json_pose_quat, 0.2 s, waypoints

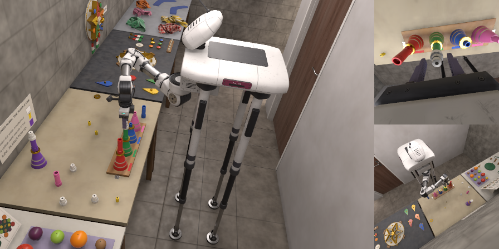R 497 184 235, 0 0 -100, 10 -99 0, 51. Base. Camera 179 1418 1301, 0 -77 -63, -99 -10 12
{"arm": {"position": [0.497, 0.184, 0.235], "rotation": [0.002, 0.999, 0.051, -0.001], "gripper": 0.051}, "base": [0.000, 0.000, 0.000]}

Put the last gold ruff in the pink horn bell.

{"arm": {"position": [0.501, 0.178, 0.260], "rotation": [0.002, 0.999, 0.046, -0.001], "gripper": 0.064}}
